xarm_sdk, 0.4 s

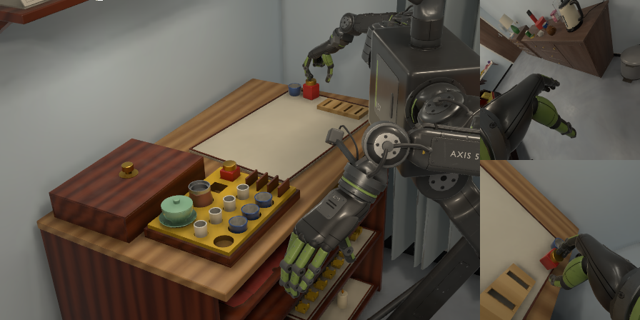R 91 -782 887, 2 -2 -100, 84 -54 3, 48, tips 15 15 124, 23 77 125, 6 78 124, -10 40 66, -21 39 60. L 339 490 1097, 0 0 -100, -92 -38 0, 96, tips 15 12 123, 21 -106 124, 4 -106 125, -13 -107 122, -28 -104 102. Base. Camera 497 1296 1750, -5 -87 -49, -99 9 -6
right.set_servo_cartesian([90.8, -782.3, 886.9, 178.2, 0.2, 57.0])
right.set_gripper_position(422)
right.move_thumb(15.2, 14.6, 124.4)
right.move_index(23.2, 76.7, 125.0)
right.move_middle(5.5, 77.8, 124.4)
right.move_ring(-9.8, 40.3, 66.1)
right.move_little(-21.4, 39.1, 59.7)
left.set_servo_cartesian([339.0, 490.4, 1097.1, -179.9, -0.2, -67.5])
left.set_gripper_position(850)
left.move_thumb(15.0, 12.0, 123.1)
left.move_index(21.1, -105.7, 124.2)
left.move_middle(4.0, -106.2, 125.3)
left.move_ring(-12.5, -106.9, 121.5)
left.move_little(-28.1, -104.4, 102.2)
base.move(0.0, 0.0, 0.0)

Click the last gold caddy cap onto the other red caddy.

right.set_servo_cartesian([89.1, -780.9, 880.9, 179.4, 0.3, 57.3])
right.set_gripper_position(452)
right.move_thumb(15.4, 14.7, 124.4)
right.move_index(24.2, 81.4, 125.4)
right.move_middle(6.6, 80.6, 126.1)
right.move_ring(-9.8, 40.3, 65.3)
right.move_little(-21.1, 39.1, 59.8)
left.set_servo_cartesian([339.0, 489.3, 1097.5, -179.9, 0.0, -67.5])
base.move(-0.1, 0.2, 0.0)
